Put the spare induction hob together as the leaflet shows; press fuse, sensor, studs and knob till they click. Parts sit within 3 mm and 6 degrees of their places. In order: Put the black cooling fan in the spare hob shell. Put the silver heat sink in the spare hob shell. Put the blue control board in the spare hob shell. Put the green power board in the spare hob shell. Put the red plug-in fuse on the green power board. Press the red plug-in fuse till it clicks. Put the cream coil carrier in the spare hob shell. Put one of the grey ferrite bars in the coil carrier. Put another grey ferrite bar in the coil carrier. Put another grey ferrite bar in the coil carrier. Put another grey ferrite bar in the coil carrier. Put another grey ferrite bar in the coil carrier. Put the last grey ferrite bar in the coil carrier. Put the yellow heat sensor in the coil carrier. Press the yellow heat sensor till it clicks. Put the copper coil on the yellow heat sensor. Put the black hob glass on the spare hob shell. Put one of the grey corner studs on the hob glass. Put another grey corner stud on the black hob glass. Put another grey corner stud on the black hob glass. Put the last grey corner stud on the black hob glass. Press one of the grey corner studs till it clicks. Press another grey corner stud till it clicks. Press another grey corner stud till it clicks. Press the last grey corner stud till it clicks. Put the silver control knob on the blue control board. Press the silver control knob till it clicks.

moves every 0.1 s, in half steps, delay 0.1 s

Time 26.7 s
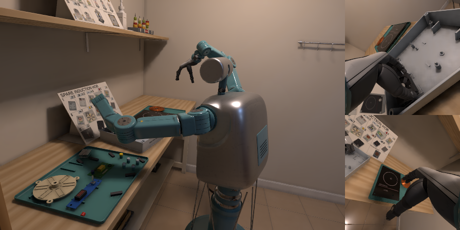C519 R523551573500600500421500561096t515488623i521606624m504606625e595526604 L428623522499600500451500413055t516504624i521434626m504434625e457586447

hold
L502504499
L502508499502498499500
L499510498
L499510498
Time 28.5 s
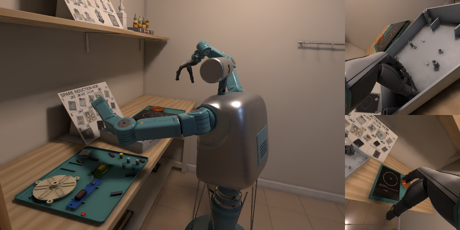C519 R523551573500600500421500561096t515488623i521606624m504606625e595526604 L428626521499600501452500412061t520504625i521429626m504429625e457588446

Lt491513496i500501500
Lt497506498
Lt500500501
Lt501498501
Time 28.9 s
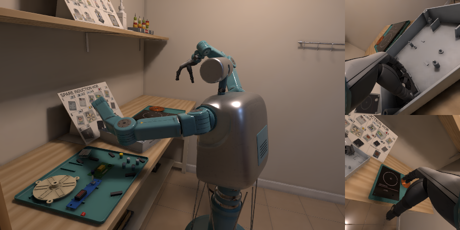C519 R523551573500600500421500561096t515488623i521606624m504606625e595526604 L429626522499600501452501412066t513511623i521430626m504429625e457588446

Lt499498501i500499500
L500500500t496502499
L501486502t498500500
L501460502t501499500m500499500
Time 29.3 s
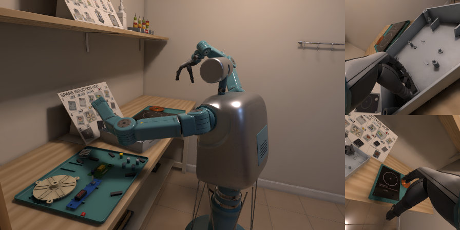C519 R523551573500600500421500561096t515488623i521606624m504606625e595526604 L428625521499600501452500412066t511510623i521429626m504430625e457587446

L497434490500498500500
L489412472500492500500
L475422441499484498500t501500500e501462462
L463458407499476498500t501502500e508476432
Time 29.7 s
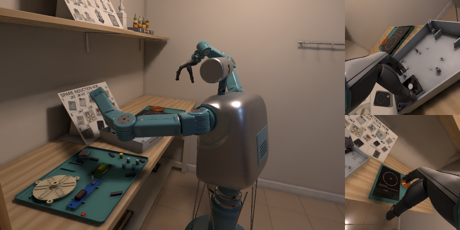C519 R523551573500600500421500561096t515488623i521606624m504606625e595526604 L427610517499600501456501410063t513506624i521429626m504429625e456583445

L455488388499470498500e516492417
L452498385500468500500e521496420
L452502385498468501500
L454504385498468501500
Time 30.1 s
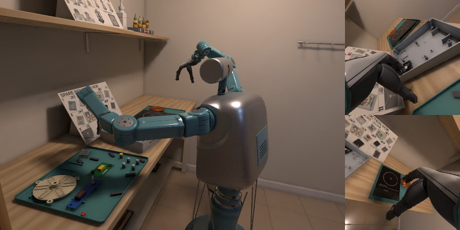C519 R523551573500600500421500561096t515488623i521606624m504606625e595526604 L417607494499600501476501403064t514508624i521429626m504429625e459579429

L454518386499470498500
L456534392499472498500
L465546413500476500500
L477552444498484501500
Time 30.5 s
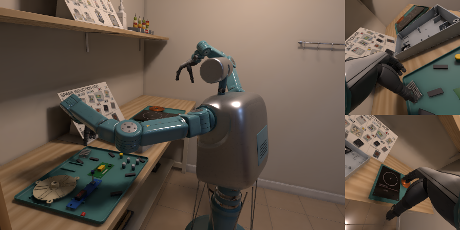C519 R523551573500600500421500561096t515488623i521606624m504606625e595526604 L407612470500600500498500400064t514508624i521429626m504429625e465580417

L487548473498492501500
L495532489
L499516496
L500508500
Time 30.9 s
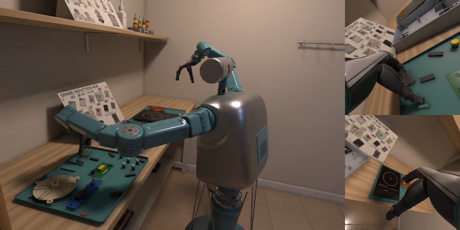C519 R523551573500600500421500561096t515488623i521606624m504606625e595526604 L405621464500600500504500400064t514508624i521429626m504429625e467582413

hold
hold
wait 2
Lt502486500i500483500m500483500
Lt502476501i500482501m501476502
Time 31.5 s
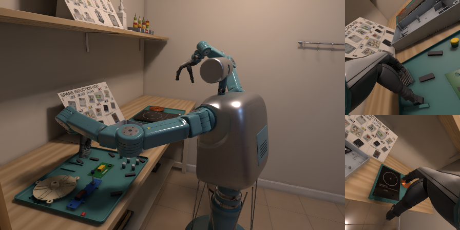C519 R523551573500600500421500561096t515488623i521606624m504606625e595526604 L405621464500600500504500400065t514505625i521426626m504426626e467582413

Lt502473500i500483500m501475501
Lt501479499i500490500m500478499
Li500491500
hold
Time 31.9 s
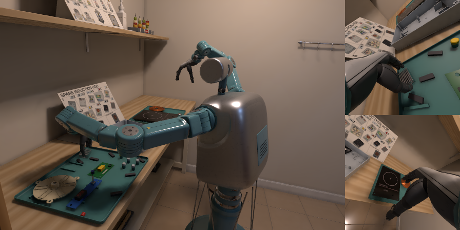C519 R523551573500600500421500561096t515488623i521606624m504606625e595526604 L405621464500600500504500400061t516479625i521408626m504398626e467582413

Li500493499
Li500491498
hold
hold
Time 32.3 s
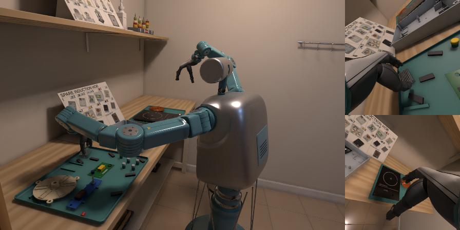C519 R523551573500600500421500561096t515488623i521606624m504606625e595526604 L405621464500600500504500400065t516475624i521396625m504394625e467582413

hold
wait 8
L500510500
L500520500
L500524500
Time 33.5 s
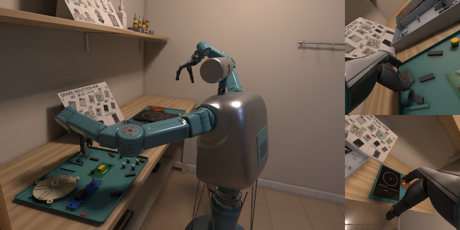C519 R523551573500600500421500561096t515488623i521606624m504606625e595526604 L405622464500600500504500400066t516475624i521395624m504394625e467582413

L500520500
L500516500
L500510500
hold
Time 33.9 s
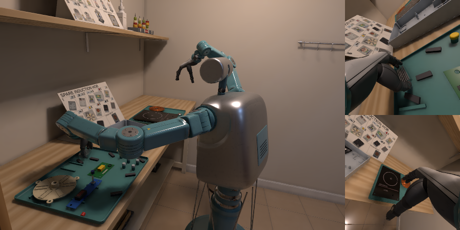C519 R523551573500600500421500561096t515488623i521606624m504606625e595526604 L405627464500600500504500400066t516475624i521395624m504394625e467583413

hold
hold
Lt500497500m500507501
Lt501490499
Lt501490499m500506500
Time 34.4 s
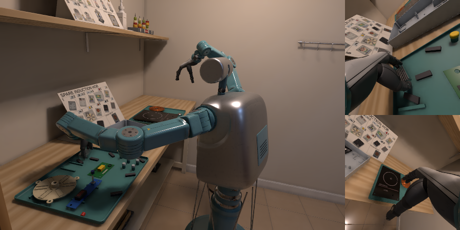C519 R523551573500600500421500561096t515488623i521606624m504606625e595526604 L405627464500600500504500400061t516472624i521395624m504398626e467584413

Lm500503499
Lt500493499m500503499
Lt500491498m501505500
Lt499490498m501507500
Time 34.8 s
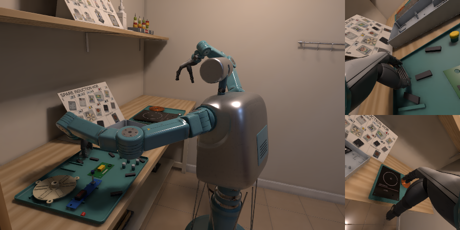C519 R523551573500600500421500561096t515488623i521606624m504606625e595526604 L405627464500600500504500400055t517466624i521395624m504399625e467584413

Lm501509501
Lt498492498
Lt497495499
hold
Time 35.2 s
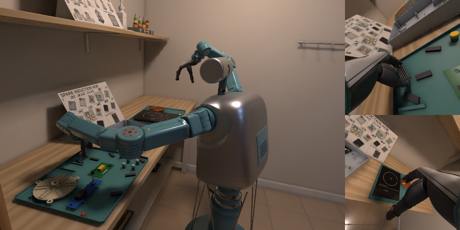C519 R523551573500600500421500561096t515488623i521606624m504606625e595526604 L405627464500600500504500400053t516465624i521394624m504399625e467584413

hold
L501478502
L504452511500502500500
L516430537500508500500e488478514
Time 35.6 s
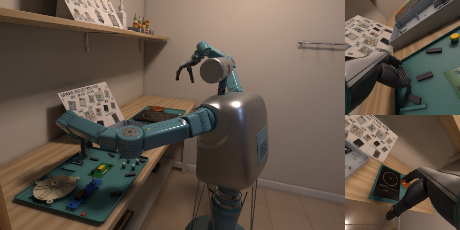C519 R523551573500600500421500561096t515488623i521606624m504606625e595526604 L405624465500600500503500400055t515467625i521394624m504400626e467583413

L526422565500514500500e481478527
L534434590500520500500e477486541
L541456607500524500500e472494553
L544476616500526500500e474498558
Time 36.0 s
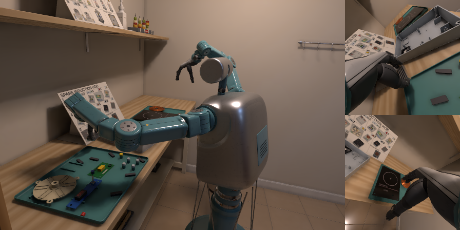C519 R523551573500600500421500561096t515488623i521606624m504606625e595526604 L412609483500600500489500401055t515467625i521394624m504400626e462579421

L547490617500526500500
L545496618502526499500
L545500618502526499500
L545506618500526500500
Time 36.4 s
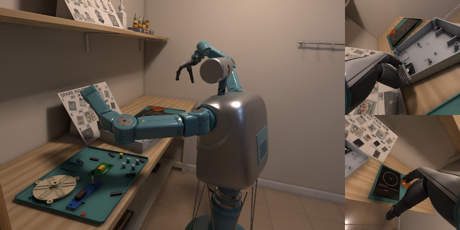C519 R523551573500600500421500561096t515488623i521606624m504606625e595526604 L422607509500600500470500405055t515467625i521394624m504400626e457580437

L546514615500524500500e487500588
L543530610500524500500
L540544601502522499500
L529554573502516499500
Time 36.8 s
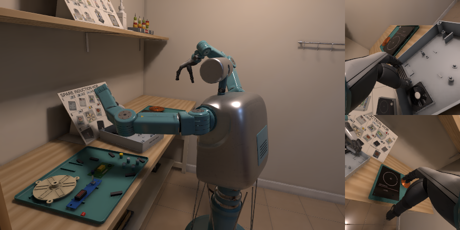C519 R523551573500600500421500561096t515488623i521606624m504606625e595526604 L432613533500600499453499412055t515467625i521394624m504400626e456582457

L517552541500508500500
L505538517500504500500
L502524506
L500512500
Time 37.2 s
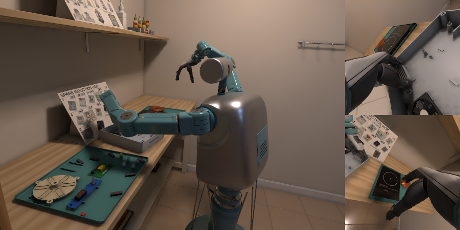C519 R523551573500600500421500561096t515488623i521606624m504606625e595526604 L434622538500600499449499414055t515467625i521394624m504400626e457586462

hold
L499502498
L500500500
hold
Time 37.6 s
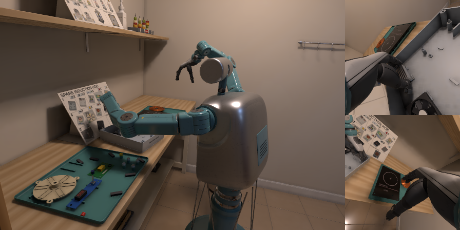C519 R523551573500600500421500561096t515488623i521606624m504606625e595526604 L434623538500600499449499414055t515467625i521394624m504400626e457586461

hold
L503502501501496502500
L505504503501492502500
L505506503500494500500
L503506501
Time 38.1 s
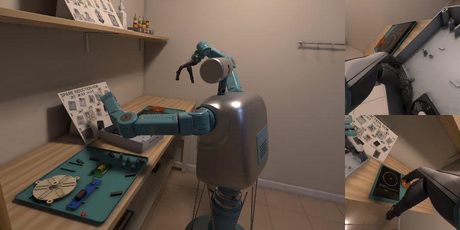C519 R523551573500600500421500561096t515488623i521606624m504606625e595526604 L435623539499600499452499412055t515467625i521394624m504400626e457587460

L500508500
L500508500
L500508500
L500508500
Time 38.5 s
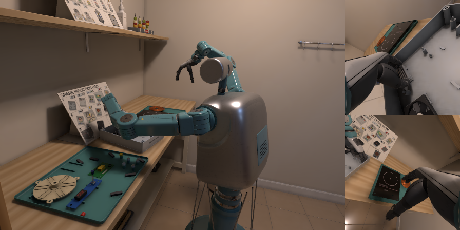C519 R523551573500600500421500561096t515488623i521606624m504606625e595526604 L435625539500600499453499412055t515467625i521394624m504400626e457588460

hold
hold
hold
Lt503507500i500497499m500492499
Lt505506500m500491499
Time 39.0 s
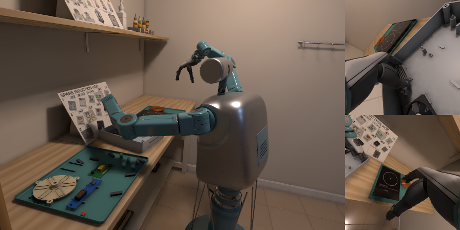C519 R523551573500600500421500561096t515488623i521606624m504606625e595526604 L435626539500600499453499412055t515467625i521394624m504400626e457588460

Lt506506499
Lt501503500m500494499
Lt498500500m500495500
hold
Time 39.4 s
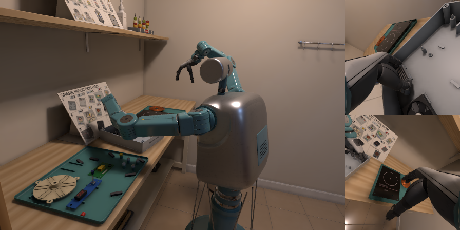C519 R523551573500600500421500561096t515488623i521606624m504606625e595526604 L435626539500600499453499412067t518473625i521392623m504391625e457588460

Lt498498500m500496500
Lm500498500
Lt499499500m500500499
Lm500502499
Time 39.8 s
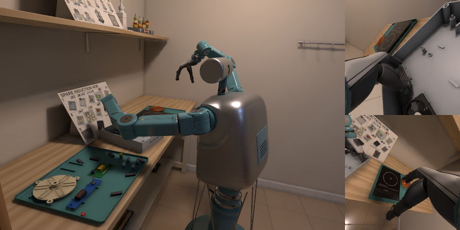C519 R523551573500600500421500561096t515488623i521606624m504606625e595526604 L435626539500600499453499412066t516471625i521392623m504389625e457588460

hold
Lm500502500
L500496500m500501501
L500478500t500499500m500500501
L500456500
L500430500e495460506
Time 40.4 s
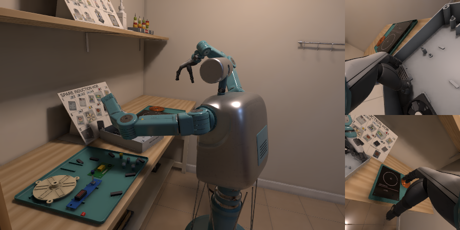C519 R523551573500600500421500561096t515488623i521606624m504606625e595526604 L435623539500600499453499412065t516471625i521392623m504391625e457586460

L500414500t500499500
L500426500
L500448500
L500470500
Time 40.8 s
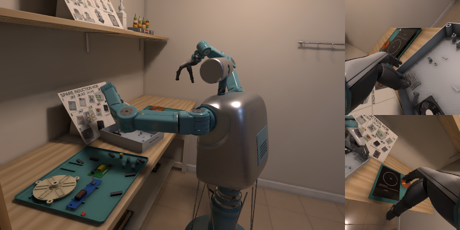C519 R523551573500600500421500561096t515488623i521606624m504606625e595526604 L435607539500600500453499412064t516470625i521392623m504390625e456578462

L500482500
L500492500
L500496500
L500498500
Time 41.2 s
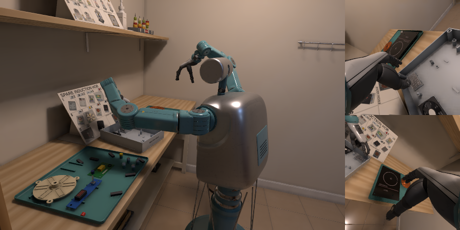C519 R523551573500600500421500561096t515488623i521606624m504606625e595526604 L435604539500600499453499412064t516470625i521392623m504390625e456577463

hold
hold
hold
B500498504
B501493516
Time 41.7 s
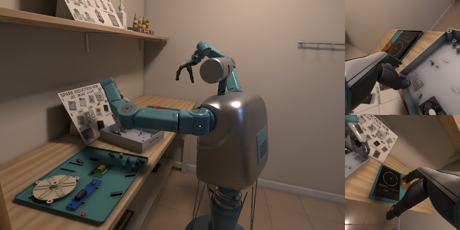C519 R523551573500600500421500561096t515488623i521606624m504606625e595526604 L435603539500600499453499412064t516470625i521392623m504390625e456577463

B503485532
B505478547
B507473558
B508470564
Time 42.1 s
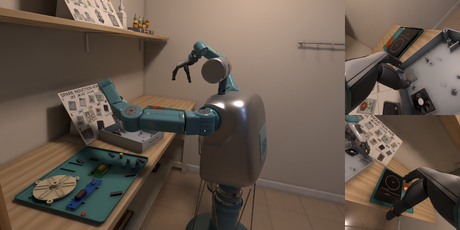C519 R516551572500600500414500551096t515488623i521606624m504606625e587526610 L433603528500600499463499407064t516470625i521392623m504390625e461577456

B508470565
B507472561
B505476552
B504482539
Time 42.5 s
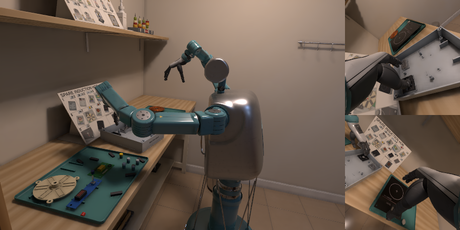C519 R504551569500600500405500532096t515488623i521606624m504606625e563526621 L432604508500600500484500401064t516470625i521392623m504390625e477577442

B503490524
hold
hold
hold
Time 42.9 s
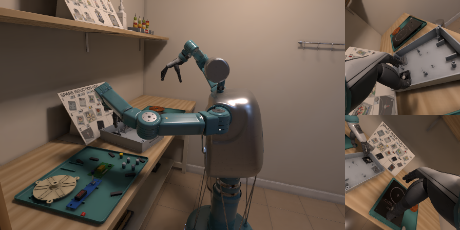C519 R502551567500600500404500528096t515488623i521606624m504606625e558526622 L432604503500600500488500401064t516470625i521392623m504390625e480577440

hold
hold
hold
L500500485500488500500t499507500i502503501m502504500
L498502467500474500500t499517500i502509502m502510500
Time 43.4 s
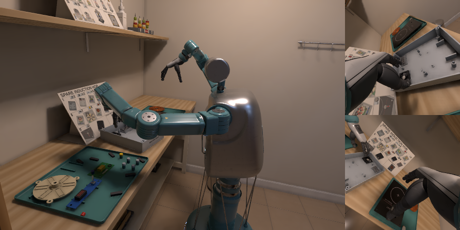C519 R502551567500600500404500528096t515488623i521606624m504606625e558526622 L432603503500600499489499401064t516470625i521392623m504390625e480577438

L498504446500458500500i502513502m502515500
L496506434500446500500i501515501
L496506426502440499500i501512500m500512500
L497506423502438499500i500511500m500512500
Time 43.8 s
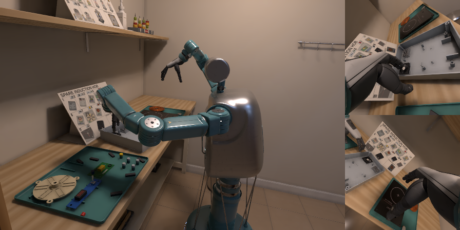C519 R502551567500600500404500528096t515488623i521606624m504606625e558526622 L432604491500600499522499403065t515486625i524407626m506405625e487579422

L497506423500438500500i500511500m500512500
L495506424500438500500i500505500m500506500
L495508424499438498500i500505500m500505500e545490444
L497508423499438498500t500498500i500501500m500501500
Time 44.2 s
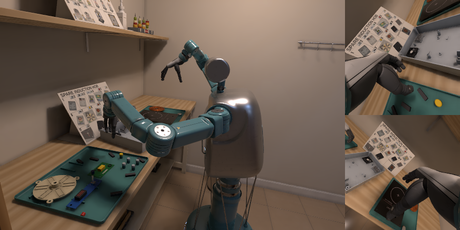C519 R502551567500600500404500528096t515488623i521606624m504606625e558526622 L431605476500600500559500419054t515486625i524418625m506417625e494579411

L497504423500438500500t500493499i500503500m500503499
L495506424500438500500t499500500i500501500m500501500
L496506426500438500500t500502500m500502500
L496506426500438500500
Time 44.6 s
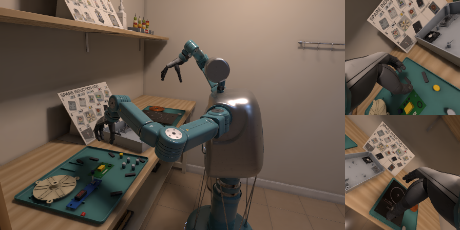C519 R502551567500600500404500528096t515488623i521606624m504606625e558526622 L430607458500600500592500460049t515483624i524420625m506419625e505578400

L495506424500438500500t500502500
L495506424500438500500
L497506423500438500500
L497506423500438500500
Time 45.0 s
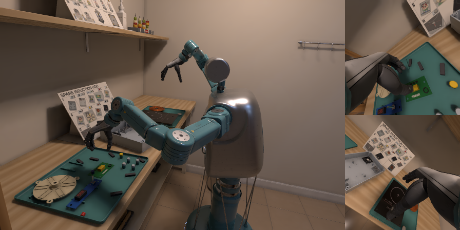C519 R502551567500600500404500528096t515488623i521606624m504606625e558526622 L429608443500600500600500500051t515486624i524420625m506420625e508577397

L495506424500438500500
L496508426499438498500
L496510426499438498500
L496512426500438500500e495496504
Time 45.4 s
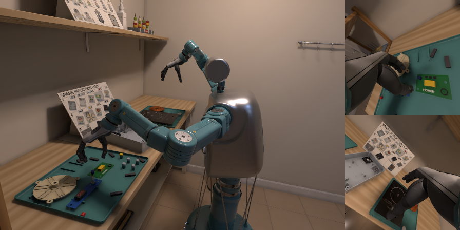C519 R502551567500600500404500528096t515488623i521606624m504606625e558526622 L428610427500600501589499545051t515486624i524420625m506420625e509578397

L495514424498438501500
L495514424498438501500
L496522426498440501500
L496526432500444500500
